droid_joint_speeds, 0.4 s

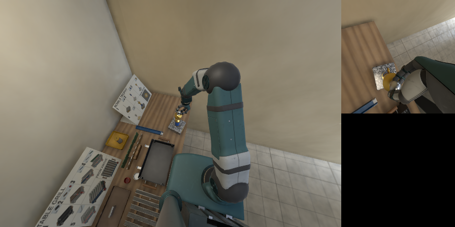R joints -27 43 106 31 96, 486 249 278, -21 56 -80, 28 -75 -60, 23, tips 15 25 124, 21 62 126, 4 64 125. Torso joints 869. Camera 7 191 1026, 51 13 -85, 26 -97 0

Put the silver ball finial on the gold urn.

[-0.12, -0.08, 0.19, -0.12, 1.95, 0.91, 0.000, 0.000, 0.000, 0.000, 0.000, 0.000, 0.000, 0.000, 0.000, 0.000]
